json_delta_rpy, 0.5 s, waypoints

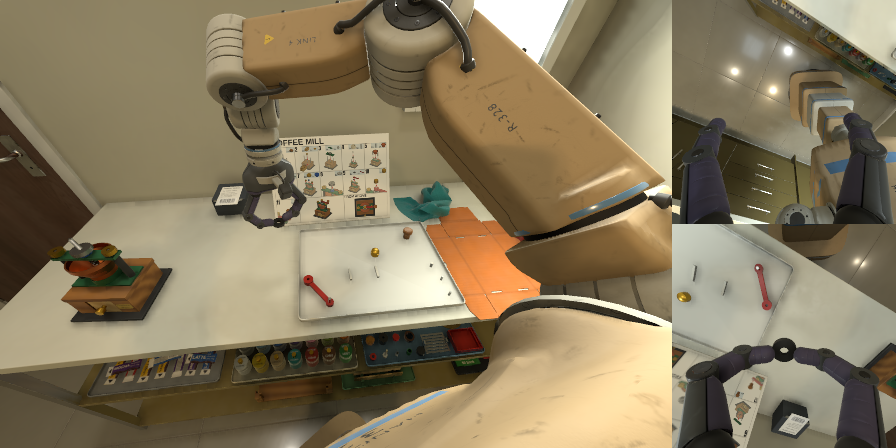R 471 -173 248, -1 0 -100, 9 100 0, 18, tips 0 -17 130, 0 17 130. L 317 299 438, 0 0 -100, 0 -100 0, 126, tips 0 75 146, 0 -74 147. Base. Head -36 42. Camera 89 -47 590, 60 -44 -67, -58 -81 0

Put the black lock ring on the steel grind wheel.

{"right": {"position": {"x": 2.0, "y": 8.5, "z": 3.6}, "rotation": {"roll": 0.1, "pitch": 0.0, "yaw": 2.2}, "grip": 0.03, "thumb": {"thumb_x": 0.0, "thumb_y": 7.3, "thumb_z": -4.2}, "index": {"index_x": 0.0, "index_y": -10.6, "index_z": -5.2}}, "left": {"position": {"x": 0.0, "y": -0.6, "z": 0.1}}, "base": {"forward": -0.1, "left": -0.1, "turn_left": 0.0}}
